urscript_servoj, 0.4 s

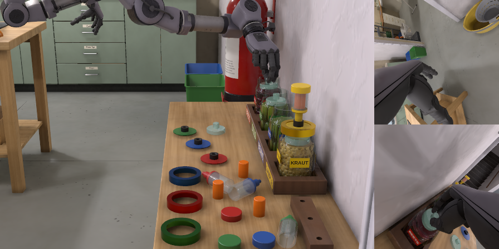R joints 32 9 51 -40 -87 97, 545 -488 133, -2 -17 -99, -14 -97 17, 11, tips 15 34 124, 22 59 125, 5 61 126, -12 43 56, -28 40 51. L joints -16 15 124 -20 -101 -1, 274 436 180, -48 48 -73, -87 -29 39, 96, tips 15 12 123, 26 -105 124, 5 -106 125, -16 -106 122, -40 -102 103. Torso joints 738. Base. Camera -376 -1706 507, 44 84 -33, 88 -47 0
servoj([0.5579, 0.1506, 0.8868, -0.6900, -1.5214, 1.6972]) # right
rq_move(226) # right
set_thumb([0.015, 0.034, 0.124]) # right
set_index([0.022, 0.059, 0.125]) # right
set_middle([0.005, 0.061, 0.126]) # right
set_ring([-0.012, 0.043, 0.056]) # right
set_little([-0.028, 0.040, 0.051]) # right
servoj([-0.2768, 0.2652, 2.1720, -0.3516, -1.7679, -0.0185]) # left
rq_move(0) # left
set_thumb([0.015, 0.012, 0.123]) # left
set_index([0.026, -0.105, 0.124]) # left
set_middle([0.005, -0.106, 0.125]) # left
set_ring([-0.016, -0.106, 0.122]) # left
set_little([-0.040, -0.102, 0.103]) # left
set_torso([0.738])
set_base([0.000, 0.000, 0.0000])

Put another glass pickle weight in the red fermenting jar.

servoj([0.5569, 0.1506, 0.9126, -0.6895, -1.5410, 1.6808]) # right
rq_move(213) # right
set_thumb([0.015, 0.030, 0.123]) # right
set_index([0.022, 0.063, 0.125]) # right
set_middle([0.005, 0.064, 0.125]) # right
set_little([-0.027, 0.039, 0.051]) # right
set_base([0.000, 0.000, 0.0001])
